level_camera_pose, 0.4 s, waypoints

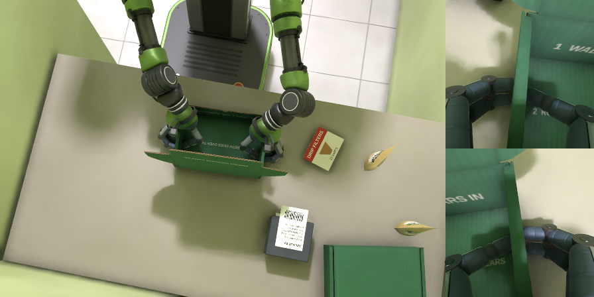R -137 1363 254, -14 78 -61, -98 -2 20, 11, tips 0 -15 128, 12 12 130, -12 13 130. L 108 1364 219, -7 81 -58, -99 0 12, 10, tips 0 13 128, 12 -14 130, -12 -15 131. Base. Camera 1383, 0 98 18, 100 0 0
R466841314486578439402498520011t500500500i500500500m500500500 L527841305493581442401500512010t500500500i500500500m500500500 B500500500

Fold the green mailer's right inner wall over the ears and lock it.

R467821318485576437402498520030t500492501i500511501m500510500 L527822310491589455403502523028t500508502i500493500m500493500
